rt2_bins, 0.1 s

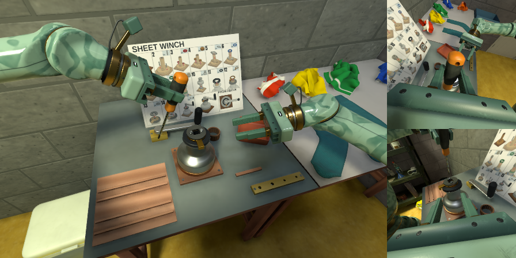R 540 -79 939, -11 96 -27, 99 11 0, 44. L 534 85 1050, 34 -75 -56, -91 -41 0, 33. Base. Head 6 46. Camera 180 8 1296, 70 7 -72, 10 -100 0

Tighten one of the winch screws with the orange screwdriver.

0 128 128 128 128 128 128 153 126 124 139 115 122 128 203 128 128 128 128 128
